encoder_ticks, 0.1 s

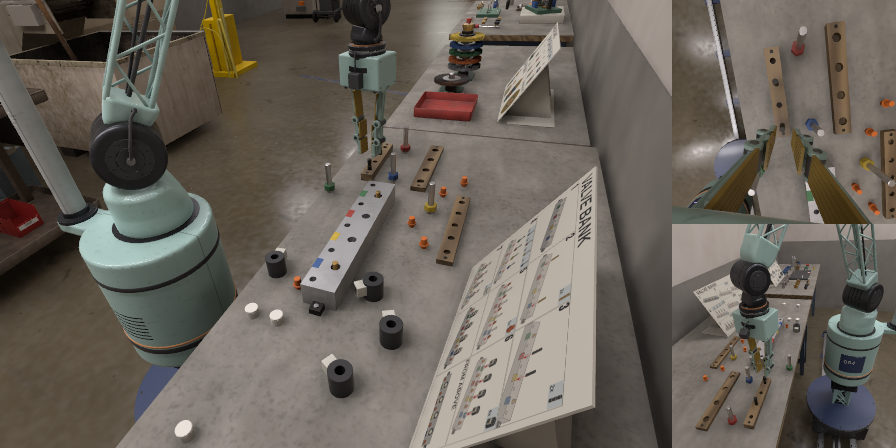R joints 41 24 127 -2 31 -23, 459 -376 98, -2 -1 -100, -26 -97 1, 31. Torso joints 37. Base. Camera -502 -730 582, 73 36 -59, 40 -92 -7
2509,2317,3488,2021,2396,1782,31,37,0,0,2048

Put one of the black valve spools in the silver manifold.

2513,2321,3494,2050,2375,1753,31,37,0,0,2048
